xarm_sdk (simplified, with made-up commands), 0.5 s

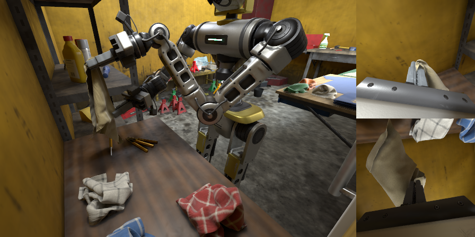R 505 -36 1026, 92 30 -24, -31 95 0, 4. L 539 -33 1189, 94 -16 -32, -30 -82 -49, 2. Base. Camera 590 516 1269, -46 -76 -46, -85 52 -2
right.set_servo_cartesian([504.9, -36.2, 1026.1, 179.5, 76.2, -162.7])
right.set_gripper_position(31)
left.set_servo_cartesian([538.5, -33.0, 1189.2, -122.7, -54.3, -72.1])
left.set_gripper_position(14)
base.move(0.0, 0.0, 0.0)

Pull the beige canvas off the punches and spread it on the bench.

right.set_servo_cartesian([504.9, -35.2, 1027.1, 179.6, 76.1, -162.6])
right.set_gripper_position(25)
left.set_servo_cartesian([538.5, -33.0, 1189.3, -122.7, -54.3, -72.0])
left.set_gripper_position(0)
